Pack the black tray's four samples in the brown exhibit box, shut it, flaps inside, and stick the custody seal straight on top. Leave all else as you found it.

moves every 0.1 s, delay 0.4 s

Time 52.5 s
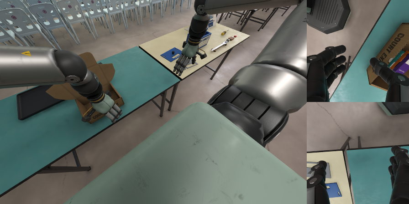C557 R552607387500600500421500439126t500425645i523574647m500574647r477574647e596511331 L446620310500600500412500548049t500534645i523468647m500468647r477467647e401511262 E462557

E621468
E614470
E591476
E556485
hold
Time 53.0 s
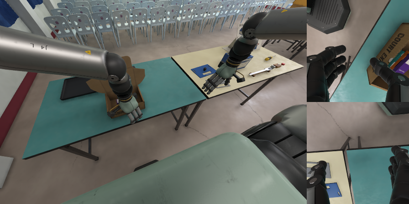C551 R603608356500600500404500472126t500425645i523574647m500574647r477574647e624512288 L477621323500600500436500577049t500534645i523468647m500468647r477467647e418512295 E483552

hold
hold
hold
hold
hold
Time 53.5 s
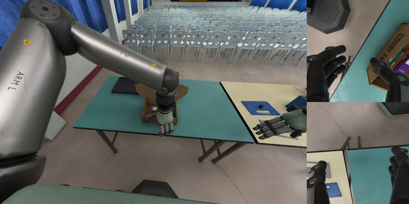C545 R642610306500600500401500511126t500425645i523574647m500574647r477574647e635514235 L513623324500600500470500595049t500534645i523468647m500468647r477467647e447514320 E506546

R510493504507504505500t500501500i500499500m500499500r500499500 L489491503500502499500t500499500i500502500m500502500r500502500
R521489509515507510500t500505500i500495500m500495500r500495500 L478483508500504498500t500496500i500505500m500505500r500505500
R522491511517507513500t500508500i500492500m500492500r500492500 L474480509501505497500m500505500
R517495512516506513500t500510500i500490500m500490500r500490500 L474481508500506497500t500496500i500505500m500505500r500505500
R512500515515504513500t500510500i500490500m500490500r500490500 L474481510500505497500t500496500r500504500
R506504519515502513500t500508500i500489500m500489500r500489500 L475482511500505497500r500502500
R500507523515500514500t500507499i500489499m500489499r500489499 L475481511500505497500t500488498i500506499m500506499r500506499
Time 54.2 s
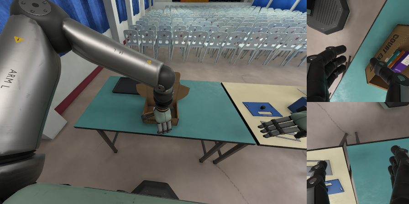C545 R647608308493599511402492516126t500426645i523572647m500572647r477572647e637519228 L509620326501600500473500596047t500533645i523469647m500469647r477469647e441512319 E506546

R494509527515497514500t500506499i500489499m500489499r500489499 L475481509500505497500t500498500i500501500m500501500r500501500e473491487
R486510532514495513500t500506500i500490500m500490500r500490500 L474481509501505498500t500494499i500503499m500503499r500503499
R480510535512494510500t500507499i500489500m500489500r500489500 L476482509501505498500t500503501i500498500m500498500r500498500
R479508533510493508500t500508499i500489500m500489500r500489500 L479485509500504498500
R480504526508494506500t500510500i500488500m500488500r500488500 L484489507500503498500i500498501r500498501
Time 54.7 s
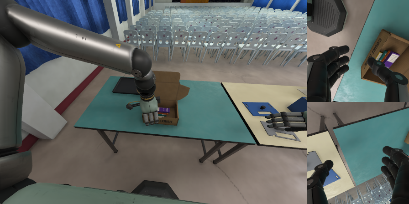C545 R652608318470587539409462515098t500439646i523555647m500555647r477555647e642534221 L495609332507600500483501598035t500527644i523475646m500475647r477475646e422508315 E506546

R478503523506493505500t500510500i500488500m500488500r500488500 L487489507500503499500
R475501525506492503500t500510500i500488500m500488500r500488500 L485488507500503499500
R464500534508489504500t500510500i500490500m500490500r500490500e492520539 L481486511500504498500
R457498539508487503500t500510500i500495500m500495500r500495500e491509543 L479485516500505497500
R454495540508486502500t500511500i500496500m500496500r500496500e490499543 L480486520501505497500
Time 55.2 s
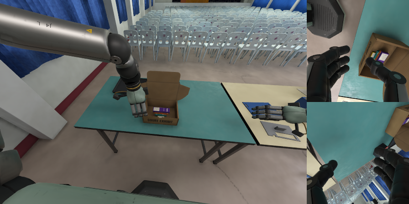C545 R642613337448568552418443493069t500450645i523538646m500538646r477538646e644565236 L483601337512599500492501600033t500526645i523475646m500475646r477475646e408505307 E506546

R452494538508485500500t500512500i500498500m500498500r500498500e488494543 L483487523501504498500
R452491535507485498500t500502500e486488542 L486489524500504498500
R450490532507484497500t500509498i500494499m500494499r500494499e484485544 L490491527500504498500
R449488529507484495500t500502500i500499500m500499500r500499500e482483542 L493494528500503498500
R447487527507483493500t500505500i500501500m500501500r500501500e477478544 L496496529501502499500e513506512
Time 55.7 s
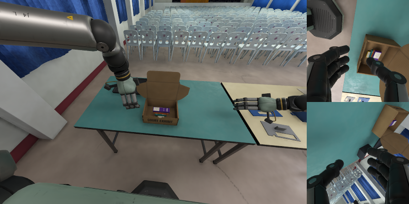C545 R624613355434559547425441470046t500463645i523527646m500527646r477527646e641570253 L475594345516599499499501600034t500526645i523475647m500475646r477475647e402505303 E506546

R446485524507481491500t500508498i500497499m500497499r500497499e472474547 L498498530501502499500e516509516
R444484522507479488500t500500501i500502500m500502500r500502500e466468548 L501499531501502499500
R445484518507478484500t500500501e459461544 L502501531501502499500
R450484514507478482500e456457540 L502501530
R455482511507477479500e448453537 L503500530501501499500e527512519
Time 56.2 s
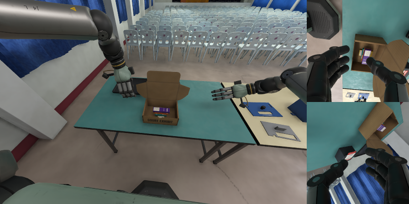C545 R597609373426558533436451441035t500471645i523524646m500524646r477524646e632561276 L471590360519598498505501600034t500526645i523475647m500475646r477475647e405505306 E506546

R463484507506478477500e445455531 L503501530501502499500e528515519
R469483505506479476500e441455525 L504502530
R477482503506480475500 L504502531501501499500
R484480501505481474500 L505502531501501499500
R489483500504484477500 L504500525
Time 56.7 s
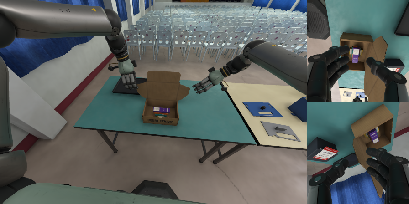C545 R568600383440579510459480411035t500472645i523525646m500525646r477525646e605535301 L473590379521598498509501600034t500526645i523475647m500475646r477475647e420510315 E506546

R495491499502492487500 L502500512501501500500
hold
L501499498
hold
R499500498
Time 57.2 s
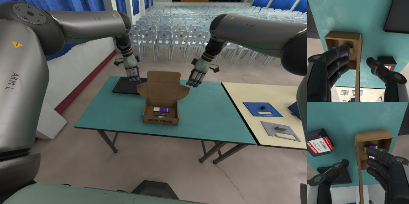C545 R559592385474597503486499401035t500472645i523525646m500525646r477525646e582519306 L475591394523597497511500599034t500527645i523475647m500475646r477475647e435515320 E506546

hold
R498499497
R499499496 L500499497
hold
hold
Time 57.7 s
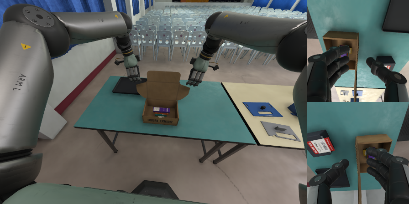C545 R559591386478597503488500401035t500472645i523525646m500525646r477525646e580518306 L476591395522597498512500599034t500527645i523475647m500475646r477475647e436515321 E506546

hold
R495509500t500503500i500499501m500499501r500499501 L501510499t500498500i500503500m500502500r500503500
R491519502t500506500i500496501m500496501r500496501 L502521499500499500500t500495500i500505500m500504500r500506500
R491524502 L503525499i500505500e501520509
R493524501t500506500i500494500m500494500r500494500 L504524499t500495500i500505500m500504500r500506500
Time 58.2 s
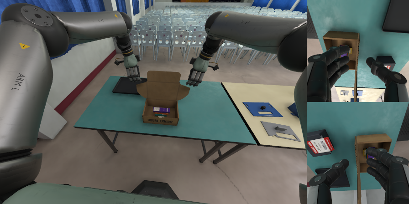C545 R558591385478597503488500401035t500472645i523525646m500525646r477525646e581518306 L476591395522597498512500599034t500527645i523475647m500475646r477475647e436515321 E506546

R494524499t500506500i500494500m500494500r500494500 L505522498t500495500i500505500m500504500r500506500
R495522498t500506500i500494500m500494500r500494500 L506520497t500495500i500505500m500504500r500506500
R497513498t500506500i500494500m500494500r500494500 L503513497t500495500i500505500m500504500r500506500
Rt500506500i500494500m500494500r500494500 Lt500495500i500506500m500504500r500506500
Rt500506500i500494500m500494500r500494500 L500499498t500495500i500506500m500504500r500506500
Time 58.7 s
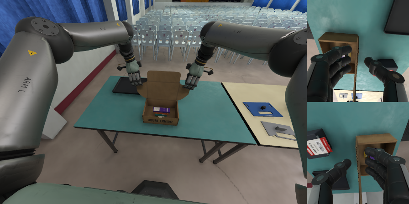C545 R555601386478597502488499401026t500478645i523522647m500522647r477522647e581523308 L477601395522597498511500599026t500522645i523480647m500479646r477480647e435521323 E506546

Rt500506500i500494500m500494500r500494500 Lt500495500i500506499m500504500r500506499
Rt500506499i500494499m500494499r500494499 Lt500495500i500506499m500504500r500506499
Rt500506499i500494499m500494499r500494499 Lt500495500i500505500m500504500r500505500
Rt500503499i500498499m500498499r500498499 Lt500495500i500504500m500504500r500500499
R500499497500501500500t500512494i500494497m500494497r500494497 L499499498500499500500t500501500i500504500m500504500r500499500
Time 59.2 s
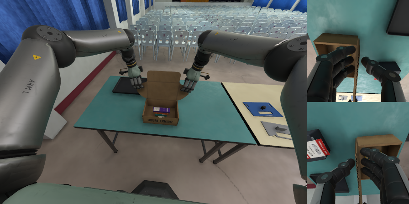C545 R554607387478597502488500401009t500486645i523513647m500513647r477513647e582526309 L479607395523597498511500599014t500515645i523487647m500484646r477489647e434524324 E506546

R499499495500508500500t500522488i500489495m500489495r500490495 L500499495500492500500t500501500i500500499m500504501
R498499492501515500500t500526484i500486494m500487494r500487494 L500499492500485500500m500504500
R498499490501518500500i500487494m500487494r500487494 L500500490500482500500i500499500m500505500
R497499490500519501500i500487494m500486494r500486494 L501500490500481500500t500489496i500505499m500504498r500506498
R497499491500519501500r500485493 L501500490500481500500t500479489i500511496m500508495r500511495
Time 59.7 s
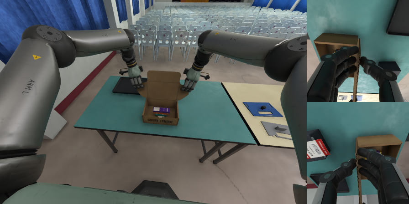C545 R554607387478597502487500401000t500490645i523508646m500508646r477507646e582526309 L479607395523597498510500599003t500511645i523493647m500490646r477492647e434524324 E506546

R496499492500518500500 L501499491500482499500t500472483i500515493m500512493r500516492
R495499492500518500500 L502499491500482499500t500474484i500511494
R494498493500518500500 L503499492500482500500t500475485i500511495r500516492e496500499
R494499493500518500500 L505499492500482500500m500512494e499499500
R494499493500519501500 L506498492499482499500r500516493e499501500
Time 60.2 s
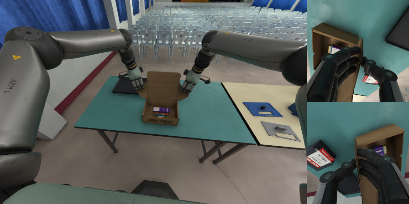C545 R552607383480597510453500412000t500492644i523506646m500507646r477508646e594528305 L479607391522597506475500597000t500510644i523497645m500494646r477492647e421526323 E506546

R493499493500518501500 L506499492499482499500
R493499493499518501500 L506499493499481499500
R492499494499518502500e496495501 L506499493499482498500
R492499495499518503500e496493500 L507498493499482498500
R491498495499518503500e497498501 L507499493499482497500
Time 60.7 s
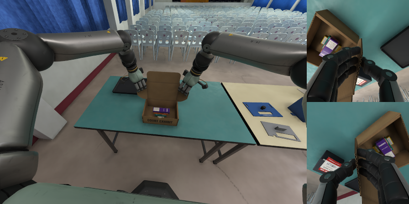C545 R551607380484597516428499430000t500492644i523506646m500507646r477507646e597529304 L480608388519597512447501585000t500509644i523497645m500495645r477492646e418526322 E506546

R491499494500518503500 L508499493499482497500
R491500495501518503500 L508499494500482497500i500513493r500514493
R491500495501518503500 L509500494501482497500
R490500494502517503500 L508500493501483496500
R490500494503517504500 L508500492502483496500
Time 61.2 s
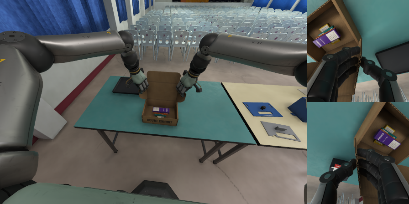C545 R547607378486597519409495459000t500492644i523506646m500506646r477507646e598528303 L483608385517597516421504561000t500510644i523497646m500495645r477493646e417527322 E506546

R490501493504517504500 L508501492504483495500
R490502492506516504500 L508502491505484494500
R490503491508514504500 L507503489507486494500
R491505489510512504500 L506505487510488494500
R493508485514508503500r500488494e514507493 L505508484513492494500
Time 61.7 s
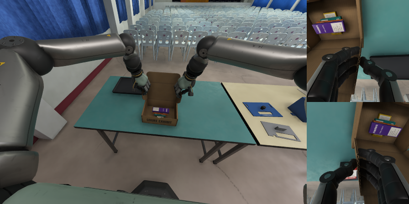C545 R543608375489596526401491492000t500492644i523507646m500506646r477506646e600531303 L486608382516596523405509530000t500509644i523496645m500495645r477494646e415530322 E506546

R494510483517504502500 L503510482516496495500e484509495
R495512482518501501500 L502512482518499497500i500515492m500511495
R496515482519500499500 L501514482519500498500
R496516483519499498500 L501515483519501498500
R496517484518498498500 L500516484519502498500
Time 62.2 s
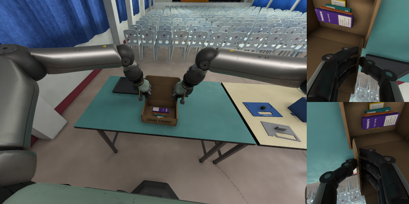C545 R540610371492589545402484515000t500492644i523507646m500506646r477506646e606534300 L488611377518589541402517507000t500509644i523495646m500495645r477494646e408534321 E506546

R497518485518497497500 L500517485519504499500
R498518486517496496500e506521499 L500517486518505501500e491522498
R499515489514495495500e506515497 L500514489515504502500t500476486i500518491r500511495e490517497
R500510492510496495500t500524486i500485493m500486493 L500509492511504502500e489513495
R498510493508496496500 L503509492509505503500e495502497
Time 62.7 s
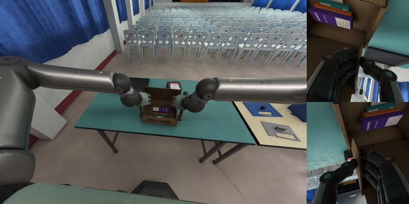C545 R538617364494569572402481510000t500492644i523508646m500507646r477506646e612542298 L488618369522569569402519512000t500509644i523495646m500495645r477495646e401542320 E506546

R499509494507496496500e499489500 L501507494509504503500e503488501
R502504496504498496500e498493500 L498502497506502502500
R502502497e498497501 Li500519490r500508495
Re498498500 Lr500510494
hold
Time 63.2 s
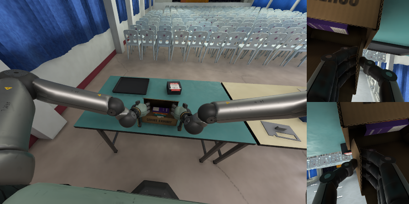C545 R538625359494549587401488500000t500492644i523508647m500507646r477505645e615547297 L487626364526550583403512523000t500510644i523494646m500495645r477497645e397548318 E506546

hold
Rt500520488i500486493m500488494r500490495
R498500498t500509496i500494498m500495498r500496498
Rt500499500i500501500m500501500r500501500e498501501
R499500498e498499501
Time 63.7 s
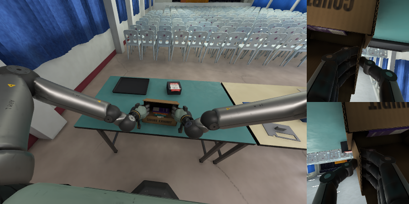C545 R539625359494548588401490499000t500492644i523508647m500507646r477506646e614546297 L487626364526548584403511524000t500510644i523495646m500495646r477495646e397547318 E506546

Ri500501500m500501500r500501500e498499501
R498500498500499500500t500500499i500501500m500501500r500501500e501502500
R495497493498500502500t500499500i500502500m500502500r500503500e508518495
R494494487496501503500t500495500i500506500m500507500r500507500e510533493
R496491486495502504500t500490500i500509500m500510500r500510501e505537495
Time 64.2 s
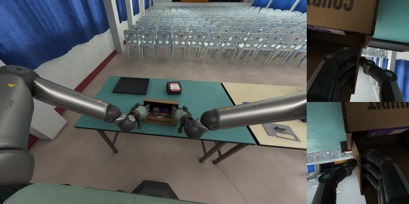C545 R539625358494548588400490499001t500490644i523509647m500508647r477507646e614546297 L487626364526548584403510524000t500509644i523495646m500495646r477494646e398546318 E506546

R498489486494502503500t500486499i500511500m500512500r500513501e494528504 Lm500510495r500513494
R498488484494501501500t500484498i500512499m500513500r500513500e485510514
R499488485495501500500t500483498i500512500m500512500r500513500e482493516
R500492489496501500500t500487499i500512500m500512500r500513500e486486512 Le502500501
R509496493497501500500t500491500i500512500m500512500r500512500e505490497
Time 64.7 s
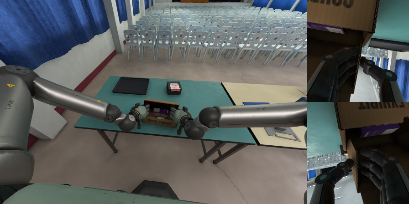C545 R537623352493554584401485501021t500478645i523517647m500517646r477516646e616560295 L487626364526548584404510524000t500510644i523497645m500495646r477493646e397547318 E506546

R527499494t500492501i500512500m500512500r500512500e535500469
R544498496496500500500t500491501i500512500m500512500r500512500
R556498499490500500500t500489501i500512500m500512500r500512500
R552493501486494497500t500488500i500512500m500512500r500512500
R539487500486485490500t500489500i500511500m500511500r500505500 Lt500477487r500516492
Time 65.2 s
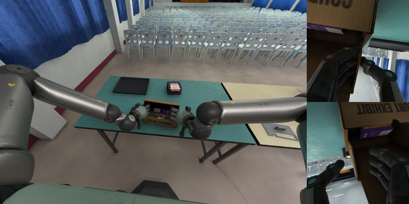C545 R539619347493559580401484503053t500462644i523533647m500533647r477533646e614556298 L487626364526548584404510525000t500509644i523497645m500495646r477493646e398546318 E506546

R524483496489479484500r500491501
R508483493491476481500t500496500r500496501e499480500
R499483492492474480500e493477511
R494484492493474481500e490477515
R492483492494474481500e487477518
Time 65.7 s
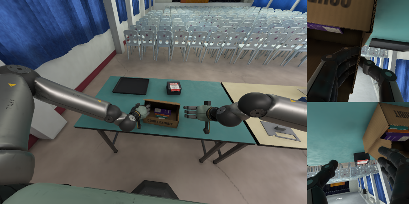C545 R563617346489575565401494491084t500448645i523550647m500550647r477556646e636553269 L487626364526548584404510525000t500508644i523496645m500493646r477492647e397546319 E506546

R490484491495474480500e484470519
R488484491495473480500e478458518
R486484492495474481500e473452516
R482483493495474481500e466448516
R476483493494473480500e456446518
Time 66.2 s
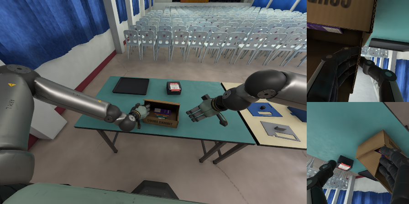C545 R561608341490587549421523444089t500446645i523552647m500552647r477553647e633542273 L487626364526548584404510524000t500508644i523496645m500493646r477492647e398546319 E506546

R467486495495477483500e448453521
R453489500497483488500e438459524
R444493504498490492500e434471526
R440497506e437486527
R440500507500499500500e443496524
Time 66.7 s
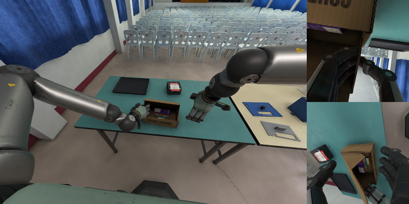C545 R549599337502593537474536410089t500446645i523552647m500552647r477553647e611510284 L487626364526548584404510524000t500508644i523496645m500493646r477492647e398546319 E506546

R441501507e444500521
R447502504e449503516
R456506499
R469506497
R487503498
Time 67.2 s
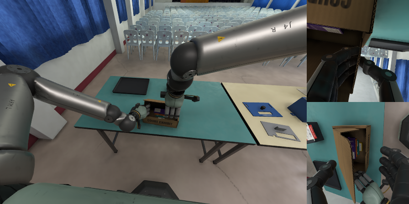C545 R517598341506593535485536408089t500446645i523552647m500552647r477553647e577502297 L487626364526548584404510524000t500508644i523496645m500493646r477492646e398546318 E506546

hold
Lt500478488r500518491
hold
hold
hold
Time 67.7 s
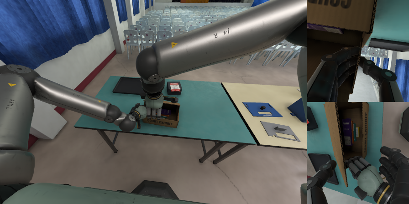C545 R503600341506593535485536408089t500446645i523552647m500552647r477553647e565503301 L487626364526548584404510524000t500508644i523496645m500493646r477492646e399546318 E506546

R502499499
R503499500
hold
R501499499
hold
Lt500479489m500510496r500517492
R501499498500499500500 Lt500490495i500508496m500505498r500508496
